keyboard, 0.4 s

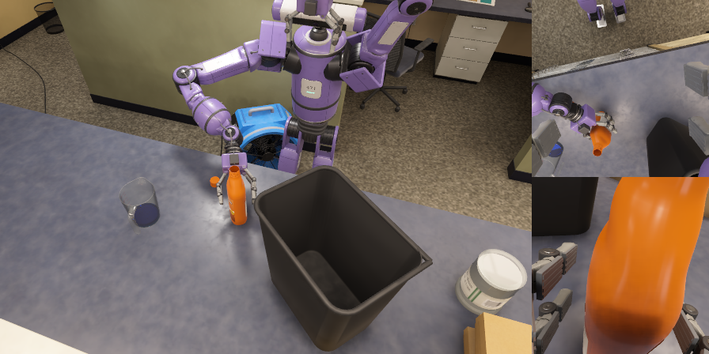R -102 1016 833, 10 37 -92, -99 0 -10, 100. L 138 567 1081, 0 100 0, 95 0 -32, 128. Camera 1124, 0 73 68, 100 0 0

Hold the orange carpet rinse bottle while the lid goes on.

R> a3 r13 w25 L> a7 f23 s13 i1 q5 j4
